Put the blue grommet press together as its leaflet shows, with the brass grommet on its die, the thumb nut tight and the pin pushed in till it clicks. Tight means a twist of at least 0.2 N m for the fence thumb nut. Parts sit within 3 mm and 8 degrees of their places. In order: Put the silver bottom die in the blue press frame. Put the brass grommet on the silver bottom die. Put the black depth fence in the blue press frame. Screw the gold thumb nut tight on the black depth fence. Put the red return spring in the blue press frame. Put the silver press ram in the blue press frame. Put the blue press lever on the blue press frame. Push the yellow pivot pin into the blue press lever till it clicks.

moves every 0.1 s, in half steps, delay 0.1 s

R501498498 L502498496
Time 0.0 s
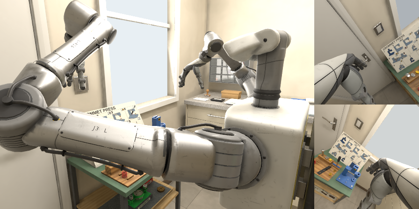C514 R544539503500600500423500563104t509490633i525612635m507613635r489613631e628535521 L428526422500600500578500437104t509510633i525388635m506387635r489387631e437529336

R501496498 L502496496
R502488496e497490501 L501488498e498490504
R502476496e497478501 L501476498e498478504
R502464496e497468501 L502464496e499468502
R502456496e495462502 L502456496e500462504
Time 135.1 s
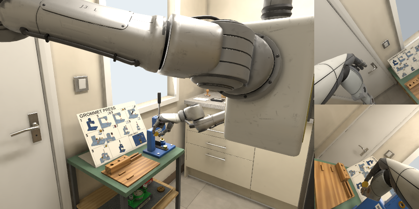C514 R501601494448583517415448490007t516534634i517567635m507548568r489546560e632562504 L428476422500600500578500437104t509510633i525388635m506387635r489387631e437479336

R540482523531478504500t501516495
R536482526531476504500t501516495
R533486529531478504500t501516495
R529484532531478506500t501516495
R528484535531478504500t501516495
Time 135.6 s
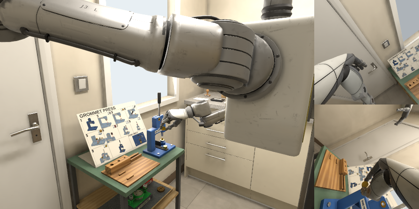C514 R510596502440575529422453459007t516534634i517567635m507548568r489546560e643555504 L428476422500600500578500437104t509510633i525388635m506387635r489387631e437479336

R525486536531478504500t501516495
R521486536531478504500t501516495
R519488535531478504500t501516495
R515490529531480506500t501516495
R509494522527482504500t501516495
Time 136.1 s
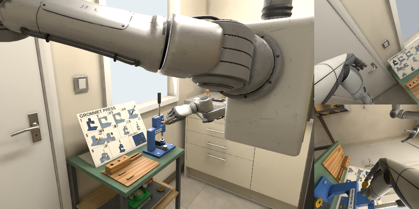C514 R515592512431562536435467432007t516534634i517567635m507548568r489546560e649553503 L428476422500600500578500437104t509510633i525388635m506387635r489387631e437479336

R498494519517488501500t501516495
R486494516509494500500t501516495
R488498507t500516495
Rt500516495
Rt500516495
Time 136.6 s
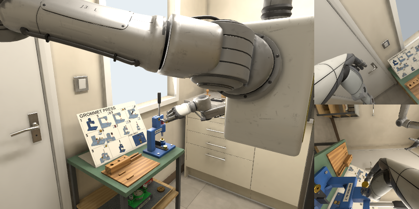C514 R514592516427558537441474424007t516534634i517567635m507548568r489546560e647553503 L427476423500600499578500437104t509510633i525388635m506387635r489387631e437479336

Rt500516495
Rt500516495
Rt500516495
Rt500516495
R499498497t500516495
Rt500516495
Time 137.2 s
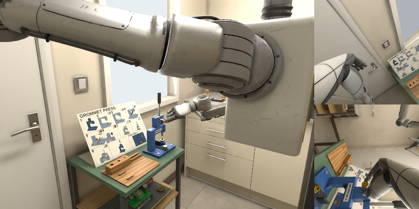C514 R514592516427558537441474424007t516534634i517567635m507548568r489546560e647553503 L428476422500600500578500437104t509510633i525388635m506387635r489387631e437479336

Rt500516495
Rt500516495
Rt500516495
Rt500516495
R501498498500498500500t500516495
R500496500t500516495
R499496502498498499500t500516495
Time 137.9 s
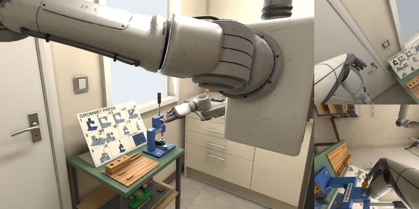C514 R514592516427558537441474423007t516534634i517567635m507548568r489546560e647553503 L428476422500600500578500437104t509510633i525388635m506387635r489387631e437479336

R500496500498496499500t500516495
R500496500t500516495
R496498503t500516495
R490498506t500516495
R488498507t500516495
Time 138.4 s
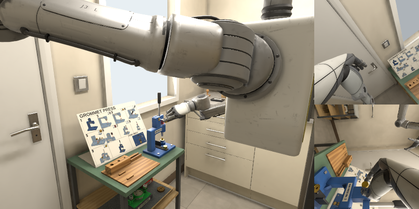C514 R513591517427558535442474423007t516534634i517567635m507548568r489546560e646553504 L428476422500600500578500437104t509510633i525388635m506387635r489387631e437479336

R485496508501500498500t500516495
R488498507t500516495
R494496504500500500500t500516495
Rt500516495
Rt500516495
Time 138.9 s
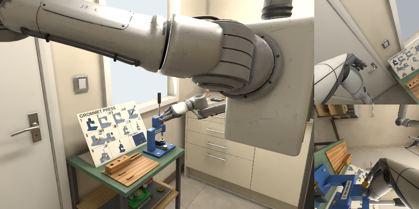C514 R510591519427559535442474423007t516534634i517567635m507548568r489546560e643552506 L428476422500600500578500437104t509510633i525388635m506387635r489387631e437479336

Rt500516495
R496500503t501526490i505475489r500500501
R490500506t503536484i507465482
R485498508t503537483i504464481
R481498508t504538482i502462479
R481498511t504538482i506463480r500500499
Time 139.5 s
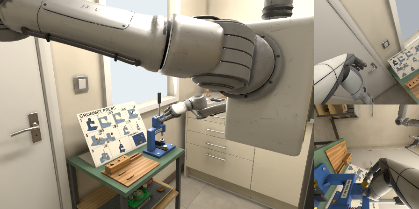C514 R509591520427559535442474423006t516535633i519566635m507548568r489546561e641553507 L428475423500600499578500437104t509510633i525388635m506387635r489387631e437479336

R480496515t504537483i506464481
R479498517t503535484i506465483
R480498515t503534485i506467484
R484498510t503533486i505468485
R490498506t503532486i505469485
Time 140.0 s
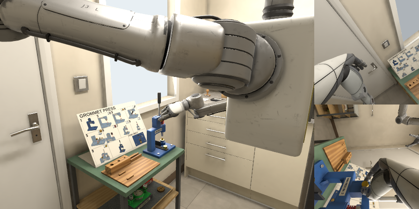C514 R506591523427559534443474422006t516535633i518566635m507548568r489546560e638553508 L428475422500600500578500437104t509510633i525388635m506387635r489387631e437479336

R494498504t504531487
R501498498t503531487i504469486
R502498496t504531487
R502498496t503531487
Rt503530487i504470486
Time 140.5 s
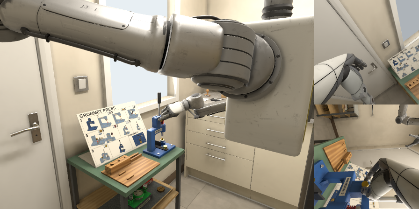C514 R506591522427559535442474423006t516535633i519566635m507548568r489546560e638553508 L427476423500600499578500437104t509510633i525388635m506387635r489387631e437479336

Rt503530488
Rt503530488
Rt501516495i502484495
Rt500501500i501500500
Rt500500499i501501500
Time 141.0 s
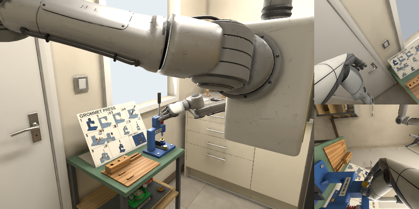C514 R506591522427559535442474423007t516534634i517567635m507548568r489546560e638553508 L428476422500600500578500437104t509510633i525388635m506387635r489387631e437479336

hold
Rt500500499i500500499
R502498496i500501500
Rt499496500i500504500m500500501r500500501
Rt499493501i500506501m500499505r500498505
Ri499504500m500500506r500499506
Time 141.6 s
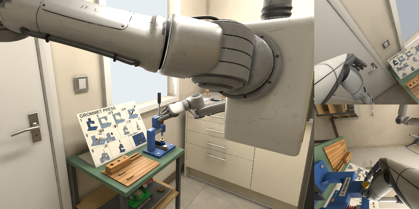C514 R506591522427559535442474423012t516532633i518570635m507548568r489546560e639553507 L428476422500600499578500437104t509510633i525388635m506387635r489387631e437479336

Rt500497501i499502500m500500507r500499506
Rm500499506r500499506
Rr500499505
R511498492m500500502
R522496482m500501502
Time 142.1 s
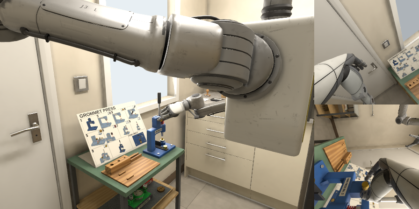C514 R506591522427559535442474423019t515526634i517575635m507546578r489544570e639553507 L428476422500600500578500437104t509510633i525388635m506387635r489387631e437479336

R540492468
R556484456
R569476448m500500501
R573470444
R566472449
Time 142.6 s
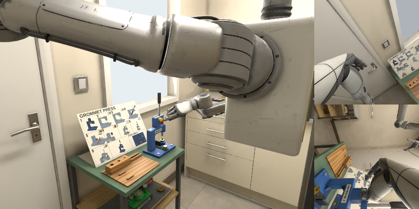C514 R518588514427559535442474423019t515526634i517575635m507547580r489544571e651549504 L428476422500600500578500437104t509510633i525388635m506387635r489387631e437479336

R551478458
R530486474
R512494488
hold
hold
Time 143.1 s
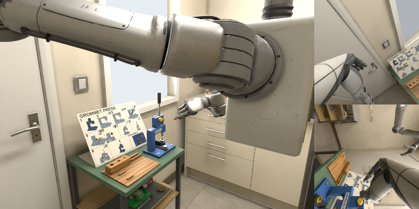C514 R529584505427559535442474423019t515526634i517575635m507547580r489544571e662544499 L428476422500600500578500437104t509510633i525388635m506387635r489387631e437479336

hold
hold
hold
hold
hold
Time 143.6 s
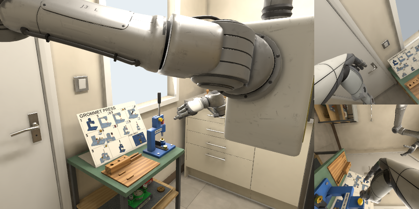C514 R529584505427559535442474423019t515526634i517575635m507547580r489544571e662544499 L428476422500600500578500437104t509510633i525388635m506387635r489387631e437479336

hold
hold
hold
hold
hold
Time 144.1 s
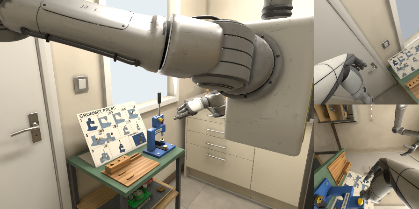C514 R529584505427559535442474423019t515526634i517575635m507547580r489544571e662544499 L428476422500600499578500437104t509510633i525388635m506387635r489387631e437479336

hold
hold
hold
hold
hold
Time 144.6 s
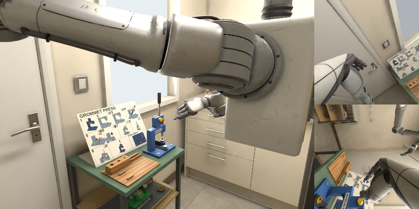C514 R529584505427559535442474423019t515526634i517575635m507547580r489544571e662544499 L428476422500600499578500437104t509510633i525388635m506387635r489387631e437479336

done
